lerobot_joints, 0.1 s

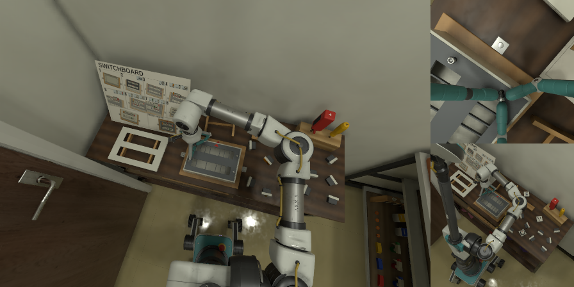R joints 112 8 -89 80 -84 92 -105, 564 124 33, 0 0 -100, 100 -4 0, 12, tips 0 -13 167, 11 6 167, -10 5 167. Torso joints 157. Base. Camera 274 2 861, 36 3 -93, 9 -100 0
{"j1.pos": 112.4, "j2.pos": 8.1, "j3.pos": -89.4, "j4.pos": 80.4, "j5.pos": -84.0, "j6.pos": 92.4, "j7.pos": -105.2, "grip.pos": 7, "thumb_x.pos": 0.0, "thumb_y.pos": -12.9, "thumb_z.pos": 166.9, "index_x.pos": 10.9, "index_y.pos": 6.2, "index_z.pos": 167.0, "middle_x.pos": -10.4, "middle_y.pos": 5.4, "middle_z.pos": 167.4, "t1.pos": 156.9, "forward.pos": 0.0, "left.pos": 0.0, "turn_left.pos": 0.0}

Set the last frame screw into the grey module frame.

{"j1.pos": 112.4, "j2.pos": 8.1, "j3.pos": -89.4, "j4.pos": 80.4, "j5.pos": -84.0, "j6.pos": 92.4, "j7.pos": -105.2, "grip.pos": 12, "thumb_x.pos": 0.0, "thumb_y.pos": -16.9, "thumb_z.pos": 166.9, "index_x.pos": 14.4, "index_y.pos": 8.4, "index_z.pos": 167.2, "middle_x.pos": -14.9, "middle_y.pos": 8.7, "middle_z.pos": 167.4, "t1.pos": 156.9, "forward.pos": 0.0, "left.pos": 0.0, "turn_left.pos": 0.0}
